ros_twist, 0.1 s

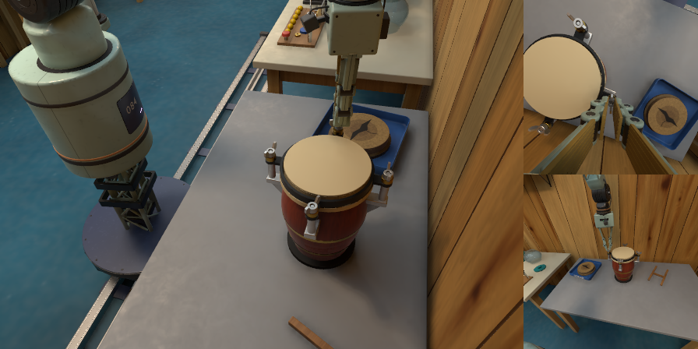R 730 -216 977, 0 0 -100, -5 100 0, 11. Base. Camera 678 -870 1470, -13 68 -72, 99 13 -7

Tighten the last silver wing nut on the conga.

twist: {linear: {x: 0.114, y: 0.008, z: 0.001}, angular: {x: 0.00, y: 0.00, z: 0.00}}
gripper: {position: 0.011}
cmd_vel: {linear: {x: 0.000, y: 0.000}, angular: {z: 0.00}}
